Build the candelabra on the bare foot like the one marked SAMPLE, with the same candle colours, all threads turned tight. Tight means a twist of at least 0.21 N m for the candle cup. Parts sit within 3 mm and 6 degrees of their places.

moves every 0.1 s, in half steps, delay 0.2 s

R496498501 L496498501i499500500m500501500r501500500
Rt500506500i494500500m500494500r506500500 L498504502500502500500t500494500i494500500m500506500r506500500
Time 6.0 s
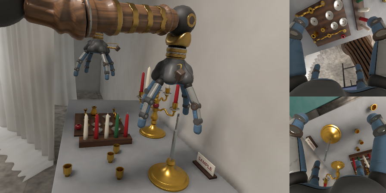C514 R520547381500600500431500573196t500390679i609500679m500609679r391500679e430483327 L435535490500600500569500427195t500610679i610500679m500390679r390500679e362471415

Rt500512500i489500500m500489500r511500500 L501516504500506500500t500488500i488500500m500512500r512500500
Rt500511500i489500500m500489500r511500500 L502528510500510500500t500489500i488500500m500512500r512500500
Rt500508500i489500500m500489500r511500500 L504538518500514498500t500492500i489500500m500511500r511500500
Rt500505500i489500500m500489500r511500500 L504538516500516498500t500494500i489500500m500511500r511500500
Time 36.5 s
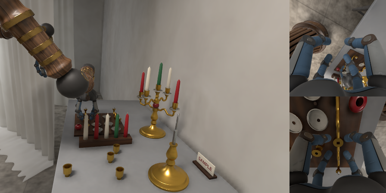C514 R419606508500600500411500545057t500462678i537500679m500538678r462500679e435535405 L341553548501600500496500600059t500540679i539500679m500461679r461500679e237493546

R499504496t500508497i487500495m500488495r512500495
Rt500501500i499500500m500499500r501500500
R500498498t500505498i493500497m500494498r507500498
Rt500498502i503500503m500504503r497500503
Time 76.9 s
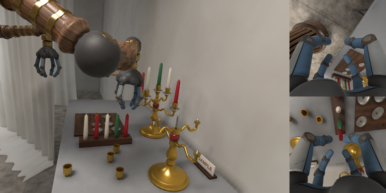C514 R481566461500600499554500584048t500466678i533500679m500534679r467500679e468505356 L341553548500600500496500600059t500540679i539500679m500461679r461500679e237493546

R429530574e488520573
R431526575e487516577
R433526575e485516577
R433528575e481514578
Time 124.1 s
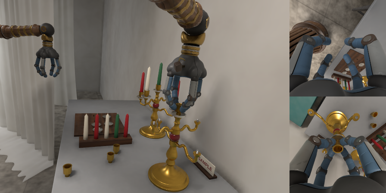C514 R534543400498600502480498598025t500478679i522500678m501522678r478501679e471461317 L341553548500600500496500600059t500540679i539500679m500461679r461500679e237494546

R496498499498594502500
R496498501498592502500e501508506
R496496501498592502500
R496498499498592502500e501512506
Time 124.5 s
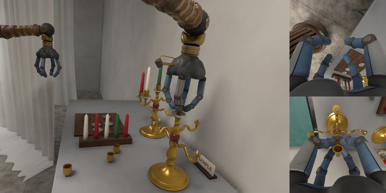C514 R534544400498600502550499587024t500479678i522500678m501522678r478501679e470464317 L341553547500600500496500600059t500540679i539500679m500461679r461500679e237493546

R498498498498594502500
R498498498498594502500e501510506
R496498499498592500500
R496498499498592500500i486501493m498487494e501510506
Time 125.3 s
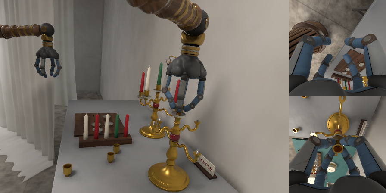C514 R534544400498600502592502462024t500478679i522500678m501522678r478501679e469468317 L341553548500600500496500600059t500540679i539500679m500461679r461500679e237493546

R496498499498594502500
R496498499498594500500t501511494i486502493m498488494r515498492e499516506
R496498499498592500500
R496498499498592502500e502514510
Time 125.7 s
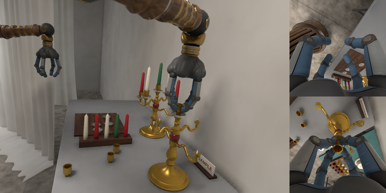C514 R534544400498600502544503410024t500478679i522500678m501522678r478501679e469472318 L341553548500600500496500600059t500540679i539500679m500461679r461500679e237493546

R498498498498592502500
R496498499498568500500
R496498499500530500500
hold
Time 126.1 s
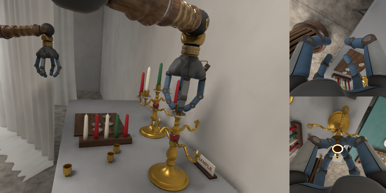C514 R534544400498600502477501403024t500478679i522500678m501522678r478501679e468475318 L341553548500600500496500600059t500540679i539500679m500461679r461500679e237494546

hold
R496498499500496500500t501508496i491502495m499492496r511498494
R496498499500490500500t500502499i497500499m500498499r503500499e505492505
R496498499500480500500t500499500i501500500m500501500r499500500e505488503
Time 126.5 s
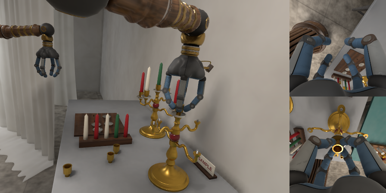C514 R534544400498600502470501405024t500478679i522500678m501522678r478501679e468477318 L341553548500600500496500600059t500540679i539500679m500461679r461500679e237494546

R496498499500468500500t500499500i501500500m500501500r499500500
R498498498502440500500t500499500i502500500m500502500r498500500
R498498500502416500500t500498500i502500500m500503500r498501500e507484505
R498498500502406498500t500495499i505499499m500505500r494500499
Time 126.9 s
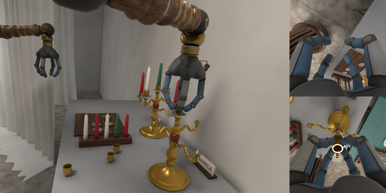C514 R534544400498600502490501401028t500476679i524501679m500524678r477500679e468475318 L341553548500600500496500600059t500540679i539500679m500461679r461500679e237493546

R498496498502404498500e504482499
R498496498502404498500i503500500r496500500
R498498500504406499500e505486503
R496500501502406500500
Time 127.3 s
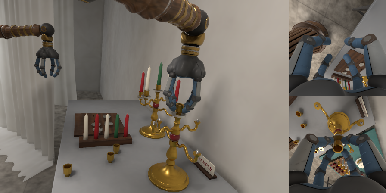C514 R534543400498600501558502419038t500471678i529500678m500528678r471500678e469472318 L341553548500600500496500600059t500540679i539500679m500461679r461500679e237494546

R498498498502404498500e504482501
R498496498502406498500
R498496498502408498500
R498498500502410500500e506490507
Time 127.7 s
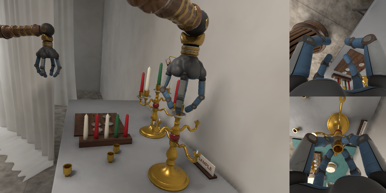C514 R534544400498600502598502479039t500471678i529500678m500529678r470500679e469468317 L341553548500600500496500600059t500540679i539500679m500461679r461500679e237494546

R498498498502410500500
R498498498502408498500e505486505
R498498500502410498500
R498496500502410498500e506492507
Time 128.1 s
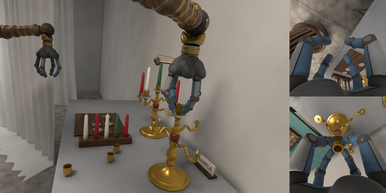C514 R533544400498600502588501548039t500471678i529500678m500529678r470500679e470466317 L341553548500600500496500600059t500540679i539500679m500461679r461500679e237493546

R496498499502410498500
R496498499502410498500e505488505
R498498498502408500500
R498496500502408500500e506490509
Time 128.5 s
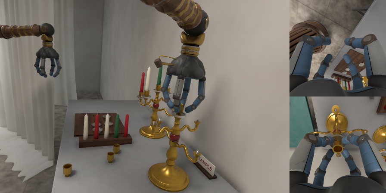C514 R533544400498600502536499593039t500471678i529500678m500529678r470500679e470464317 L341553548500600500496500600059t500540679i539500679m500461679r461500679e237494546

R498498500502410498500
R498498500502410498500e503490503
R496498499502410498500
R498496498502410498500
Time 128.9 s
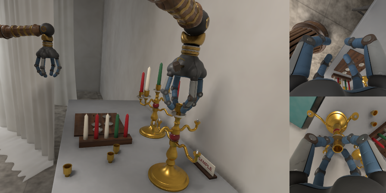C514 R534544400498600502467498594039t500471678i529500678m500529678r470500679e471461317 L341553548500600500496500600059t500540679i539500679m500461679r461500679e237493546

R498498498502410498500e503496505
R498498500502410498500
R498498500502416498500e503490503
R498498498502448500500
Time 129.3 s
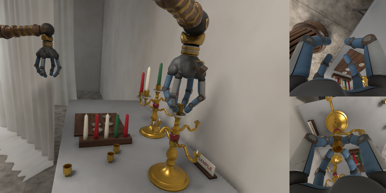C514 R534544400498600502414498551039t500471678i529500678m500529678r470500679e471460317 L341553548500600500496500600059t500540679i539500679m500461679r461500679e237493546

hold
R498498498500498500500
hold
R496498501
